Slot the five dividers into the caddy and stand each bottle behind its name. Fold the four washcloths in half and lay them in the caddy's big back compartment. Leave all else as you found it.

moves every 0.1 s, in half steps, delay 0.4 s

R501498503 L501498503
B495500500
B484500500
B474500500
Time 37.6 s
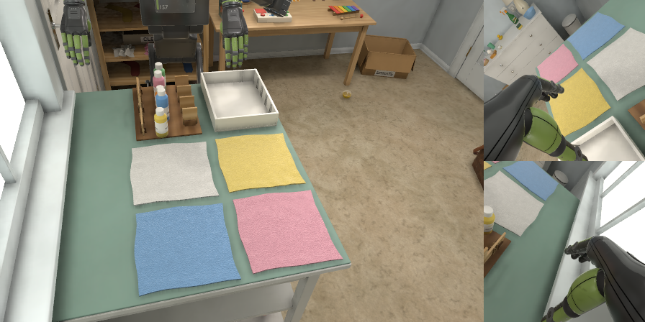C544 R390654523500600501518501402096t515488623i521606624m504606625r487607622l472604602e351576609 L501647522500600500482499598096t515512623i521394624m504394625r487393622l472396602e544631597

B474500500
B484500500
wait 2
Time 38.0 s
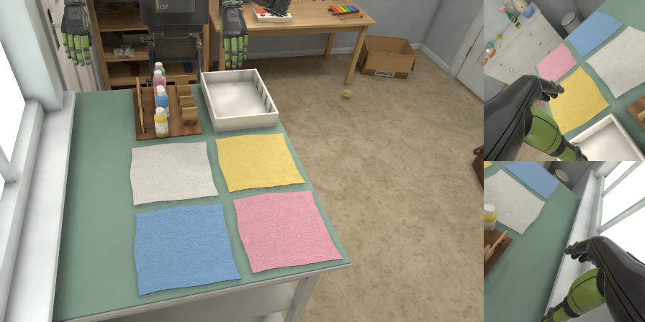C544 R389654528500600501518501402096t515488623i521606624m504606625r487607622l472604602e349576615 L500648527500600501482499598096t515512623i521394624m504394625r487393622l472396602e544631603

hold
hold
hold
hold
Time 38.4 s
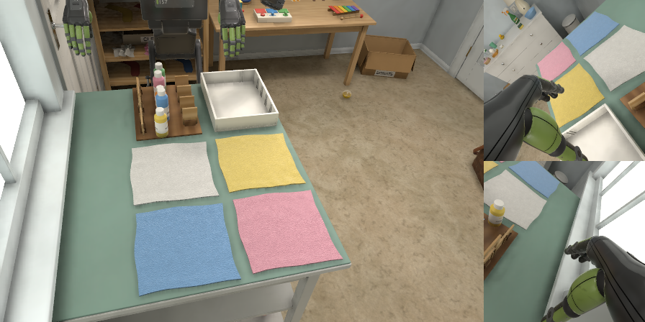C544 R388654534501600501518501402096t515488623i521606624m504606625r487607622l472604602e349577618 L499647532500600500482500598096t515512623i521394624m504394625r487393622l472396602e542631606

hold
hold
hold
L489502500500506500500t500498501i500502501m500502500r500502500l500501501
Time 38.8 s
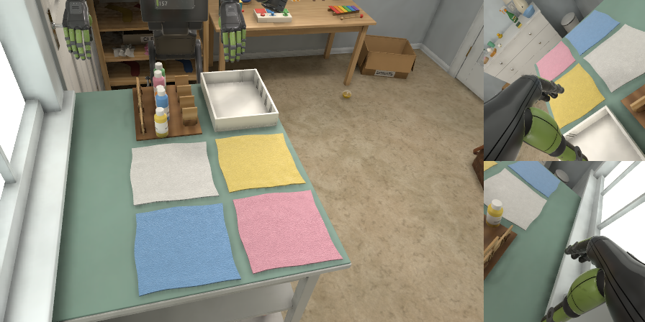C544 R388654533500600501518501402096t515488623i521606624m504606625r487607622l472604602e349576619 L500647532500600501482499598096t515512623i521394624m504394625r487393622l472396602e543631606

R501496504 L477504504500514500500t500494502i500503501r500505500l500503502
L462510505500522500500t500496501i500504501m500504500
L451514506500528500500t500491502i500506501m500505500r500505500l500504502
L445516503500530500500t500498500i500503500
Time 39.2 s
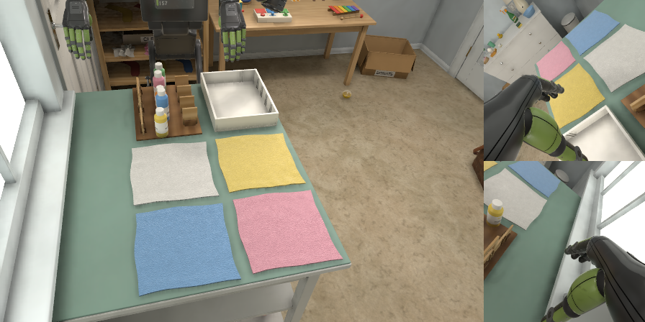C544 R388654533500600501518501402096t515488623i521606624m504606625r487607622l472604602e349576618 L499647531500600501483499599096t515512623i521394624m504394625r487393622l472396602e543631606

L446516502497532501500t500494501i500503500m500501500r500504500l500503502
L448518502499530502500t500485502i500507501m500503500
L447516504500530500500t500499500i500504500m500505500r500504500
L447516504500530500500r500503500l500502501
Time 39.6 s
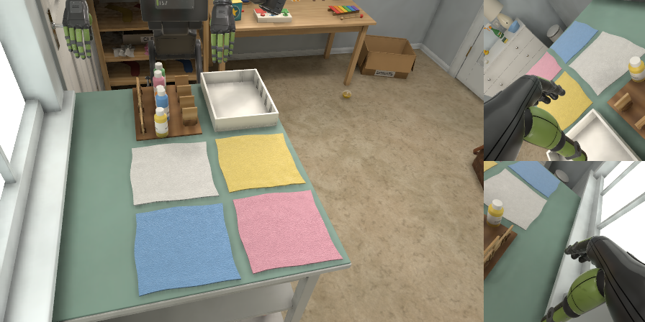C544 R388654533500600501518501402096t515488623i521606624m504606625r487607622l472604602e349576619 L489651532500600501503499600089t515504625i521401626m504399625r488400622l472401605e540634604

L447516504500530500500t500508497i500501499m500505500r500505500l500503501
L448516502500532500500t500501499i500502500m500504500
L446516502499532502500t500498499i500504500m500505500r500505500l500503501
L448518502499530502500t500496500m500504500l500502501e477510487
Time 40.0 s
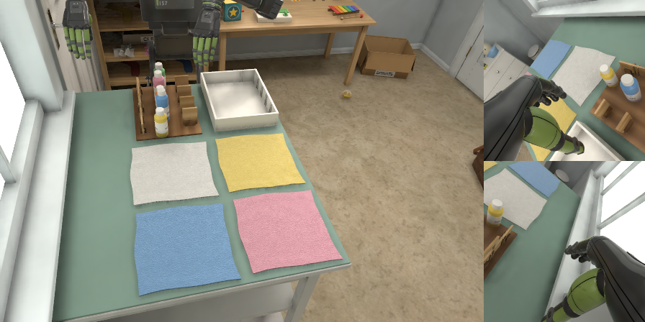C544 R388654533500600501518501402096t515488623i521606624m504606625r487607622l472604602e349576619 L479654532500600501523499597077t515497626i521406626m504403625r488403622l472404606e537636602

L447516504500530500500t500496500i500504500m500505500r500504500l500504502e473504486
L447516504500530500500t500495500i500503500r500503500
L447516504499530502500t500495500i500504500m500505500r500505500l500505501
L450516503497530501500t500496500i500504500
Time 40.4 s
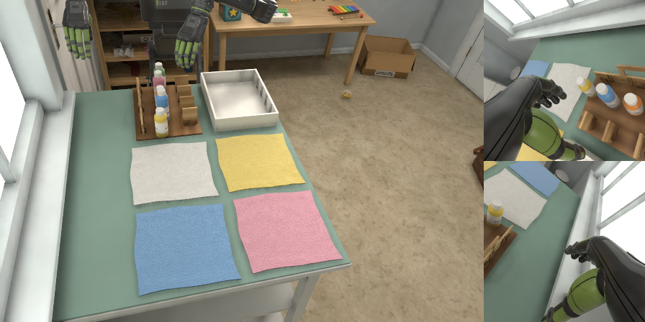C544 R388654533501600501518501402096t515488623i521606624m504606625r487607622l472604602e349576619 L467658532500600501546500589077t515500624i521409626m504408625r488409621l472407608e532639599

L450516503498530499500t500495500i500504500m500505500r500505500l500504500
L448516502500530500500t500496500i500504500r500503500
L447516504500530500500t500496500i500504500m500505500r500504500l500504500
L449516505499530502500t500496500i500504500m500503500
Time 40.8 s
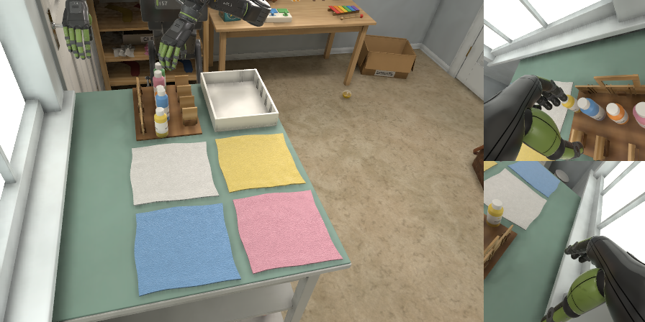C544 R388654533501600501518501402096t515488623i521606624m504606625r487607622l472604602e349577619 L455662533500600501565500576066t515495624i521413626m504414625r488414621l472412610e526641596

L449516505499530502500t500496500i500505500m500504500r500505500l500504500
L448516502500530500500t500496500m500503500
L448516502500530500500t500496500i500505500m500505500r500505500l500504500
L447516504500530500500t500496500
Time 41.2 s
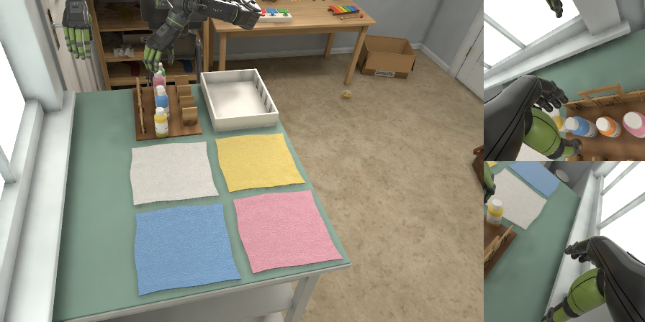C544 R388654533501600501518501402096t515488623i521606624m504606625r487607622l472604602e349576619 L443666533500600500580500560057t515490624i521418626m504419625r488418622l472417609e517643593

L451516506500530500500t500496500e447490493
L461512503498524499500t500495500i500503500e457480495
L474506501497516501500t500498500i500500499e469488497
L486502503499508502500i500499500e481498499
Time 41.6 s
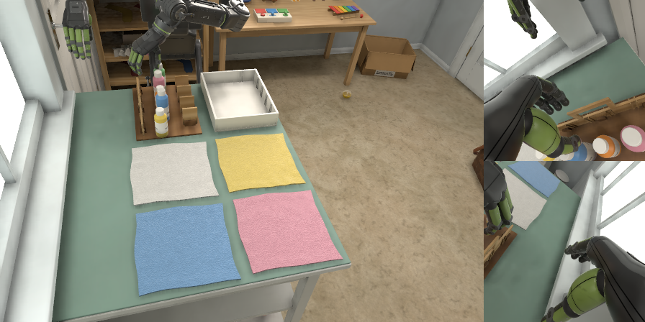C544 R388654533501600501518501402096t515488623i521606624m504606625r487607622l472604602e349576619 L432670533500600501592500540047t515485624i521424626m504424625r488423622l472421609e506645591

Li500499500e492498499
hold
hold
hold
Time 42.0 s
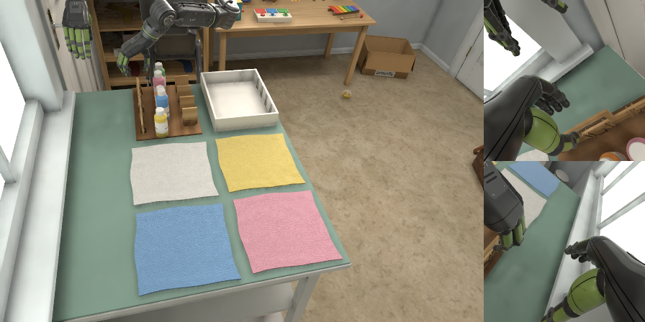C544 R388654533501600501518501402096t515488623i521606624m504606625r487607622l472604602e349576618 L423673533500600501597500524041t515481624i521425625m504425625r488424622l472422609e497642590

hold
L503496503
L504496506
hold
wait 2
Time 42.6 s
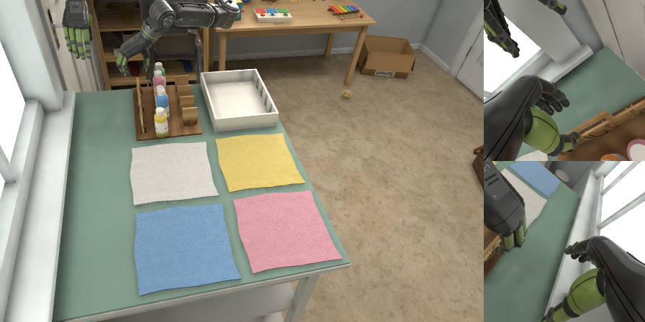C544 R388654533501600501518501402096t515488623i521606624m504606625r487607622l472604602e349576619 L423673533500600501597500524042t515482624i521425625m504425625r488424622l472422609e497642590

L501506503t500497500i500501500m500501500r500502500l500502500
L501514503t500492499i500504500m500502500r500504500l500504500e502502501
L501524503t500496500i500502500m500501500e504500499
L501530503t501489498i500506499m500504499r500504500l500504500e508498501
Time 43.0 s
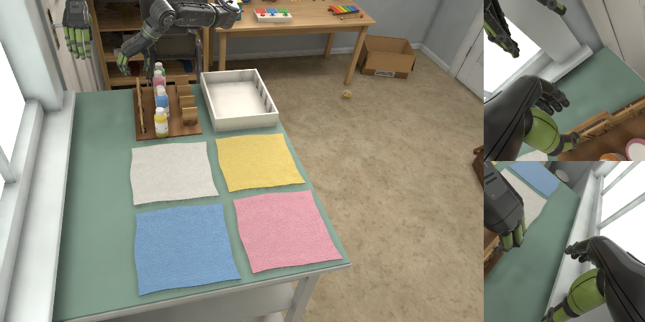C544 R388654533501600501518501402096t515488623i521606624m504606625r487607622l472604602e349576619 L424673534500600500597500524042t515482624i521425625m504425625r488424622l472422609e497642590

L501536503t500499500i500502500m500501500e506500500
L502534501t500491498i500506499m500503499r500504500l500504500e506502502
L501536503t499502501i500502501m500504501e504506501
L501536503t500499500i500501500m500501500e504502501
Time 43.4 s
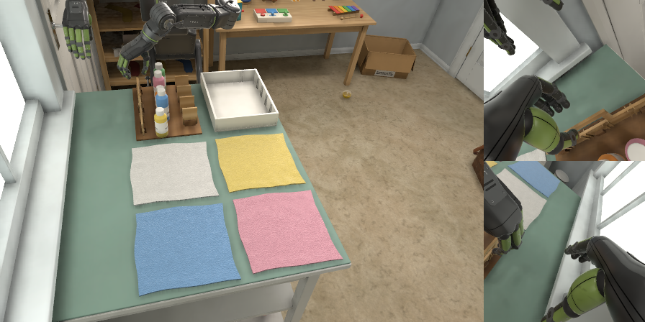C544 R388654533501600501518501402096t515488623i521606624m504606625r487607622l472604602e349577619 L423677534500600501597500524034t515476624i521428625m504427625r488428622l472426609e499643590

L501528503t501491498i500505499m500503500
L501518503t500499500i500502500m500501500
L501508503t500494498i500505499m500503499e496496499
Lt499508502i500497501m500501500e496492499
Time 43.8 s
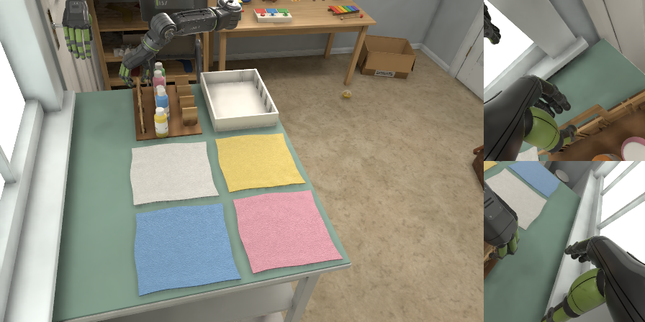C544 R388654533500600501518501402096t515488623i521606624m504606625r487607622l472604602e349576619 L423686534500600501597500524024t515471623i521433625m504431625r488432622l472430609e500643590

hold
Lt500501502i500502501m500503501r500505500l500505500
Lm500504500
Lt500495500i500506500m500504500r500505500l500506500
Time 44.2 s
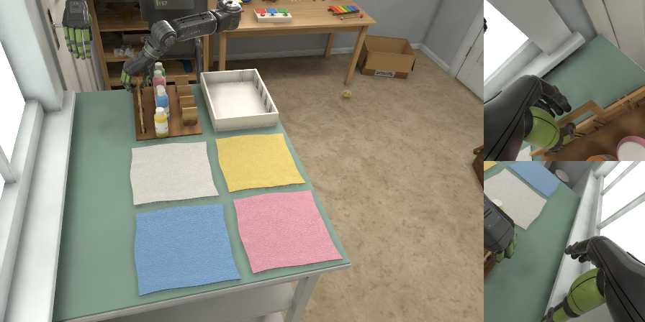C544 R388654533501600501518501402096t515488623i521606624m504606625r487607622l472604602e349577619 L423690534500600501597500524018t516467623i521436625m504432625r488432622l472430609e500643590

Lt500495500i500506500m500505500r500505500l501506500
Lt500495500i500506500m500504500r500505500l501506500
Li500506500m500505500r500505500l500506500
Lt500495500i500506500m500505500r500505500l500506500
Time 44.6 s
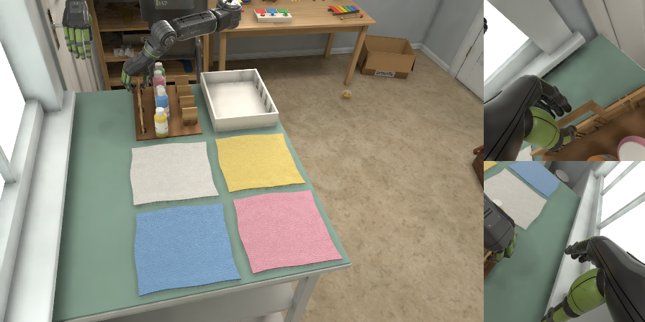C544 R388654533501600501518501402096t515488623i521606624m504606625r487607622l472604602e349576619 L423689534500600501597500524017t515469625i521437626m504436625r488437622l472434609e500643590

Lt500495500i500506500m500505500r500505500l500506500
Lt499500500i500502499m500505500r500505500
Lt500500499i500501499m500505500r500501500
Lt500498499i500502499m500503500r500501499l500502500
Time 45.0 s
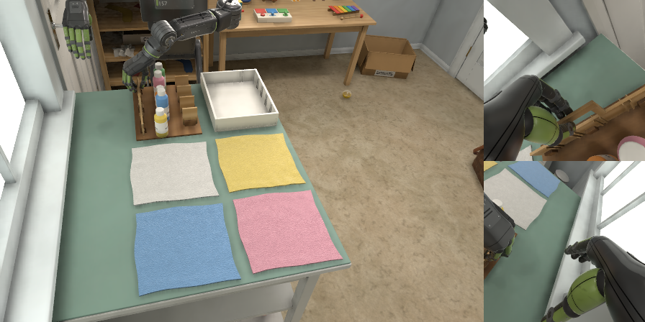C544 R388654533501600501518501402096t515488623i521606624m504606625r487607622l472604602e349576619 L423689534500600501597500524007t515464625i521443626m504440625r488442622l473441609e500643590

Lt501482495i500509497m500501499r500502499l500505500
Lt503470489i499515494m500504497r500503499
Lt504463482i498519491m500507495r500503499
Lr501504498
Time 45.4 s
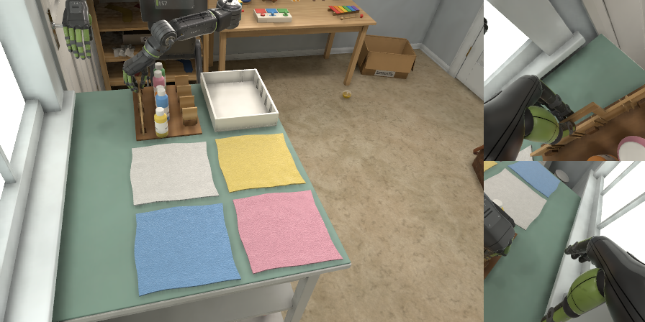C544 R388654533501600501518501402096t515488623i521606624m504606625r487607622l472604602e349576619 L423689534499600501597500524004t515465625i521447626m504447626r488446622l473446610e500643590

Lt504465483l501502499
Li497521491
L501498503500500500500
hold
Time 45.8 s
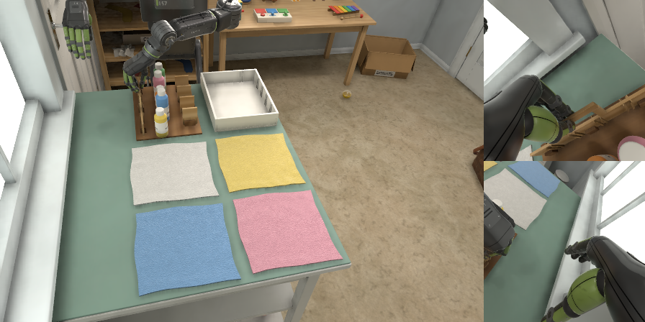C544 R388654533501600501518501402096t515488623i521606624m504606625r487607622l472604602e349576619 L423689534500600501597500524000t515463625i522448626m504447625r487447622l472451610e500643590

hold
L503494503
L503488503
L501480503
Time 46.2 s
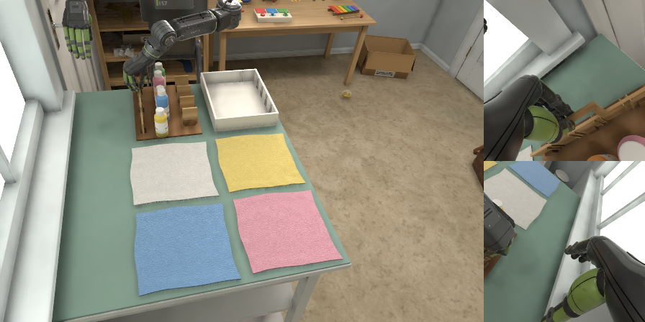C544 R388654533501600501518501402096t515488623i521606624m504606625r487607622l472604602e349576619 L423689534500600501597500524000t515462625i522448626m504447625r488447621l473452609e500643590

L501474503
L501472503
L501470503
L501464503e494474500
L501452503e494462500
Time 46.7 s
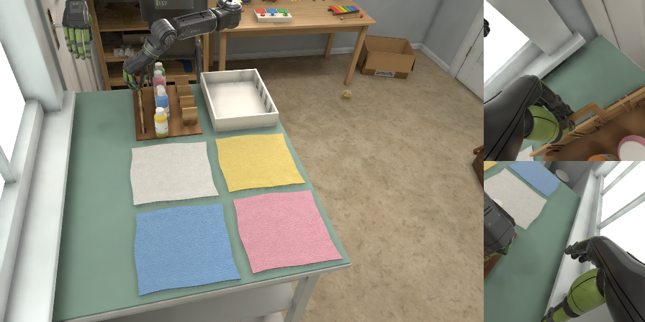C544 R388654533501600501518501402096t515488623i521606624m504606625r487607622l472604602e349576619 L423687534500600501597500524000t515462625i522448626m504447624r488447621l473453609e500641590

L501438503e491456501
L501430503
L503426503
L501424504
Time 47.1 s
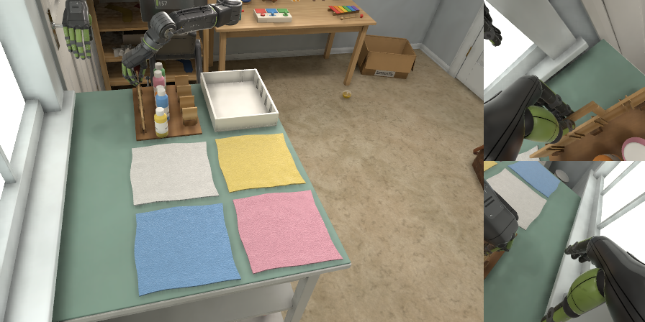C544 R388654533501600501518501402096t515488623i521606624m504606625r487607622l472604602e349576619 L423682534500600501597500524000t515462625i522448626m504447624r488447621l473453609e500638590

L501426503e484458509
L503428503m501506497e483450511
L503438503e483460511
L501456503e484476509
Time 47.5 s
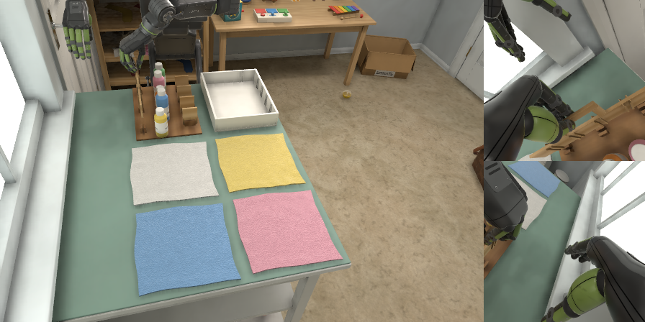C544 R388654533501600501518501402096t515488623i521606624m504606625r487607622l472604602e349576619 L423668534500600501597500524000t515462625i522448626m504447624r488447621l473453609e499629590

L501476503
hold
hold
hold
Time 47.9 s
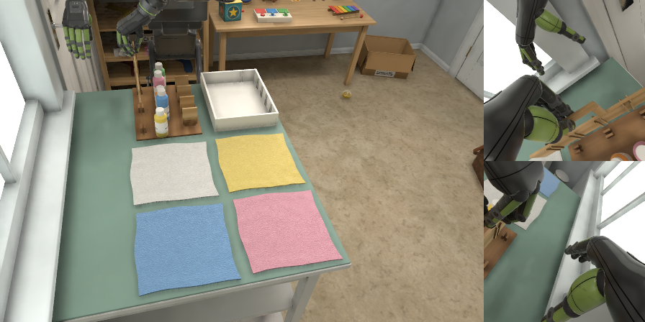C544 R388654533501600501518501402096t515488623i521606624m504606625r487607622l472604602e349576619 L423652534500600501597500524000t515462625i522448626m504447625r488447621l473453609e495619592

L511498506
L523498508
L540498513
L558498517
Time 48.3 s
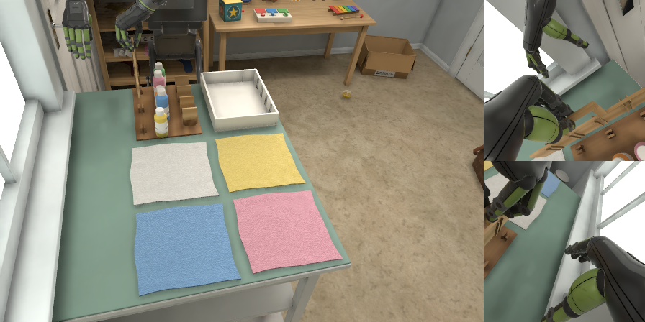C544 R388654533501600501518501402096t515488623i521606624m504606625r487607622l472604602e349576619 L423650533500600501597500524000t515462625i522448626m504447625r488447621l473453609e494618592

L572498520
L579498523503502499500
L583498524e570500517
L583498524e571500522
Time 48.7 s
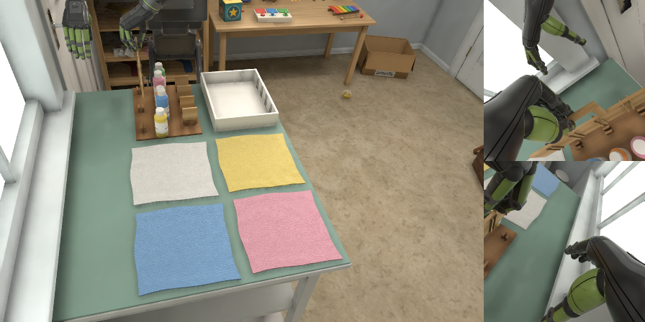C544 R388654533501600501518501402096t515488623i521606624m504606625r487607622l472604602e349576619 L428651535500600501597500524000t515462625i522448626m504447625r488447621l473453609e500619593

L583500524e568506523
L581502523503500499500e563508525
L582508521
L582514521
